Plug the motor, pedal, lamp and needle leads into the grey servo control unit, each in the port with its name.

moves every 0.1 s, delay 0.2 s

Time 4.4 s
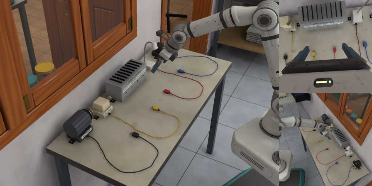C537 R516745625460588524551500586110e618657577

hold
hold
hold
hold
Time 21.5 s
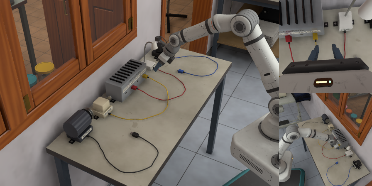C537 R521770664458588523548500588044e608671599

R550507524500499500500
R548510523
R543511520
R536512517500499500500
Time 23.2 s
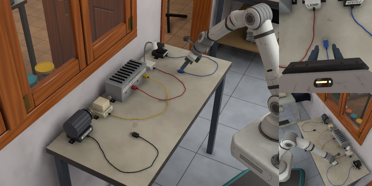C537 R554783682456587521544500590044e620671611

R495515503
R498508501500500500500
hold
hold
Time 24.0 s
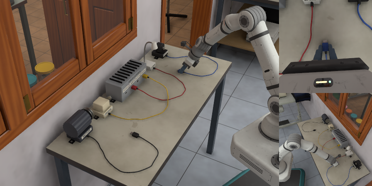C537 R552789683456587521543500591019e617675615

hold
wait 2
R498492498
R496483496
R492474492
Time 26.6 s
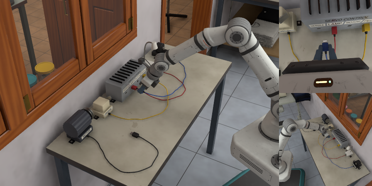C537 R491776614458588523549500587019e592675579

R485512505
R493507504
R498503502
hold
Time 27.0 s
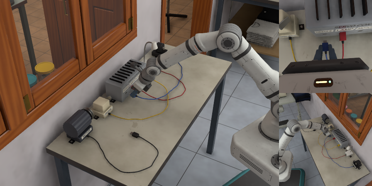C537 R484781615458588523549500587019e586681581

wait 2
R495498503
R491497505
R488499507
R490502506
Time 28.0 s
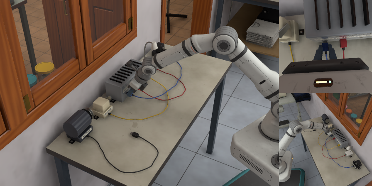C537 R480781618458588523549500587019e582685582

hold
hold
R492500505501500502500
R489500506
R489500506
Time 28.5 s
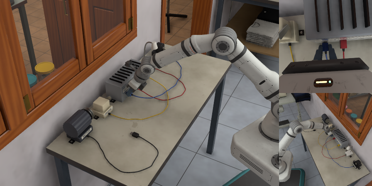C537 R479781618459588523549500587019e582685583

hold
R492500504
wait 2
R497500502
R501501500
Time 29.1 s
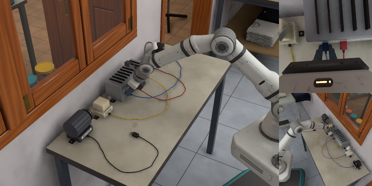C537 R478781619459589523549500587019e581686583

R502501499
hold
hold
R502500499500500499510
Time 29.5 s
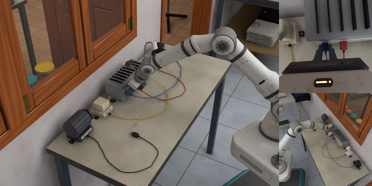C537 R478781619457587524549501587019e582685583

R502500499500500499508
hold
hold
R500498500500500500517
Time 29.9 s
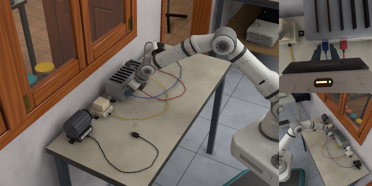C537 R479781618458587524549500587027e582685582

R502491498
R505483496
R509476489
R511475480500501500500
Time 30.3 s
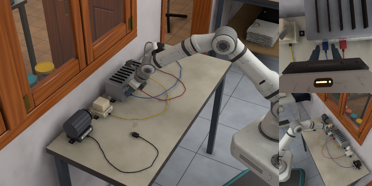C537 R480778618458587524549500587044e584683582

R511480466
R510487455500501500500
R509494448500501500500
R508497445
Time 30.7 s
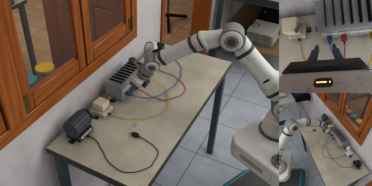C537 R484770606458587524550500587044e590676575

R508501443501501500500
R507502443501502500500
R507504443
R507505444
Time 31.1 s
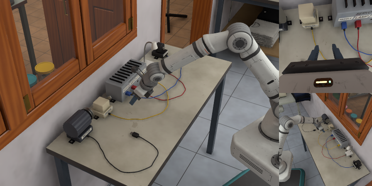C537 R487770583458587526552499586044e592672564

R507508446500501501500
R507509450
R506512457500501500500
R505512464
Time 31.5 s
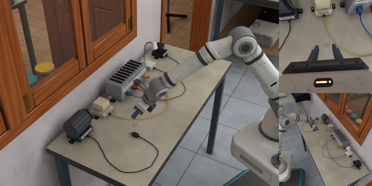C537 R490773562457586527553500585044e593672555

R503511472500501500500
R503508479
R502505489
hold
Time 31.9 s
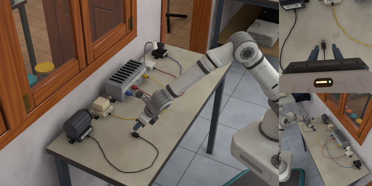C537 R492777550458586528554499584044e592674549

R500500500
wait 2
R498507501
R495515502
R493523504499499500500
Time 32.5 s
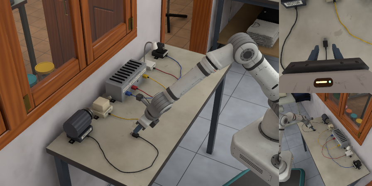C537 R492778549458586527554500584044e591674548

R493524504499499500483
R495520504
R496515502
hold
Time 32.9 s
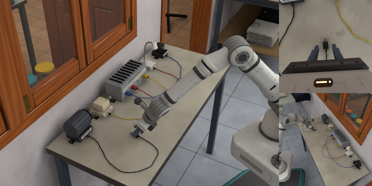C537 R489786550458587526553500585038e586679549

R500503500
hold
R500500500500500500473
hold
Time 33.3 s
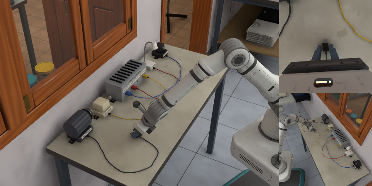C537 R488789550458587526553500585027e585680549

hold
hold
hold
hold
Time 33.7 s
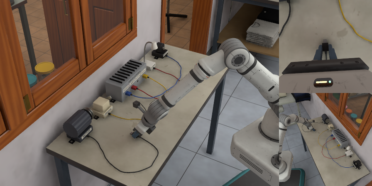C537 R488789550458587526553500585019e585680549

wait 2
R501491503
R501482506
R503472512
R504470519
R508472533500499500500
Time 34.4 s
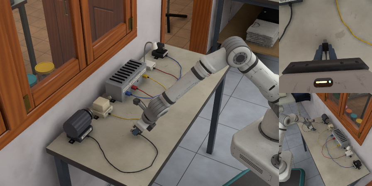C537 R489783553458587526553500585019e588677550

R512478544
R515485553500499500500
R516490556
R517495557
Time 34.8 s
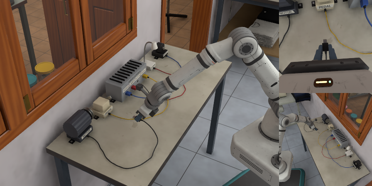C537 R493774569457587525552501585019e595670558

R517497557501499500500
R517498557
R517499558500499500500
R516500558
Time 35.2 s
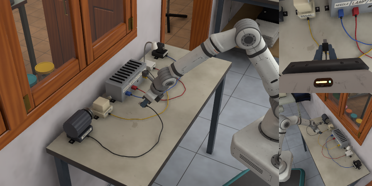C537 R500773592457586526551500586019e600667568

R515501558500499500500
R514501558
R512503558
R507505556500499500500
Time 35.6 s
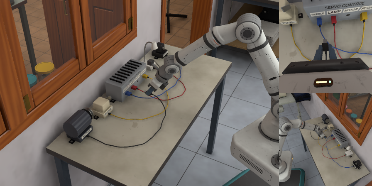C537 R506773615456587525550501587019e603667578

R501509552
R491512542
R484515530
R481514518501500500500
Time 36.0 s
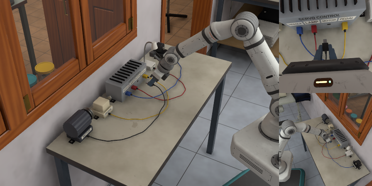C537 R506776636456587524549501587019e600671588

R484512511
R491506505
hold
hold
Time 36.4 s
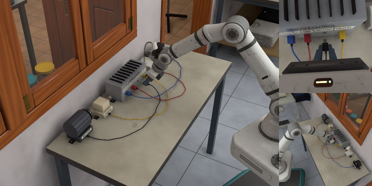C537 R500781641456587524549500587019e594677592

hold
hold
R495499502
R490499505
R487500507
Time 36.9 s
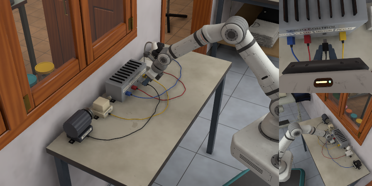C537 R499781641456586525549500587019e594678592

R489501506
R490501506
R491500505
R493500504
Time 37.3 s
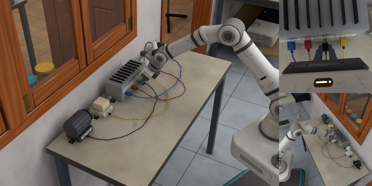C537 R495781644457587524549500587019e591681594

hold
hold
R492500504
R488500507
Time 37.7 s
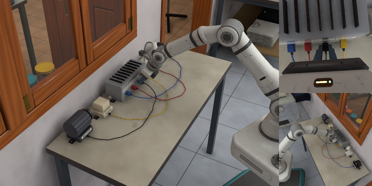C537 R494781644457587524549500587019e590682594

R487500507
hold
hold
R496500502
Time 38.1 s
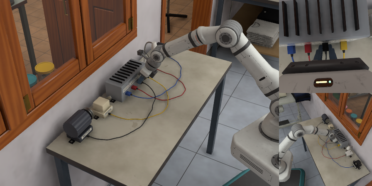C537 R493781645458588523549500587019e589683595

R500500499
R501500499
hold
R501500499
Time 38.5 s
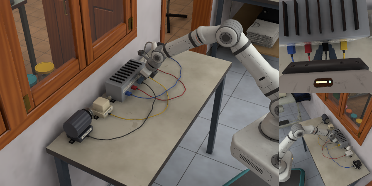C537 R493781645456587524549500587019e590682594

hold
hold
R501500499500500500510
R501500499500500500508
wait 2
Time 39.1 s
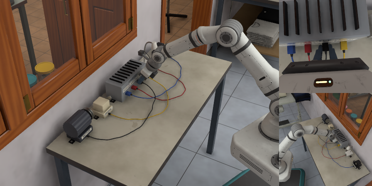C537 R493781645456587524549500587029e590682594

R502495499500500500540
R504487498500500500540
R509477495500500500540
R513471492500500499537
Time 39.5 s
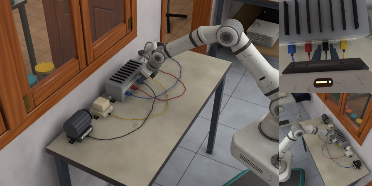C537 R494779644456586525549500587033e591681594

R520466488499500499500
R529465484499500498500
R536466481499500498500
R538469478499500498500
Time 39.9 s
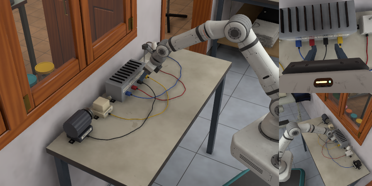C537 R501767640457587524549500587069e600672589

R536473479499500498500
R532477482499500498500
R527482485499500498500
R520486488
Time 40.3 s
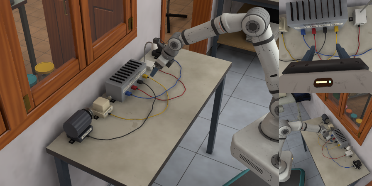C537 R516755632459588523549500587070e614662581

R514491492499500499500
hold
R502499500
hold
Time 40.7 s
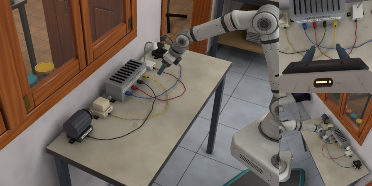C537 R522751628460589522549500587070e620658578

hold
hold
hold
hold
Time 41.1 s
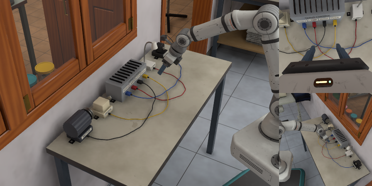C537 R522751629460589522549500587070e620658578

hold
hold
hold
hold
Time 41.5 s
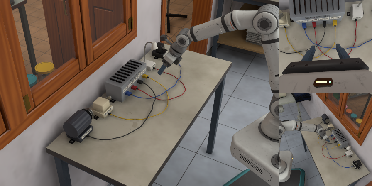C537 R522751629460589522549500587070e620658578

hold
hold
hold
hold
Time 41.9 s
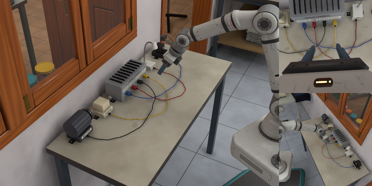C537 R522751629460589522549500587070e620658578

done
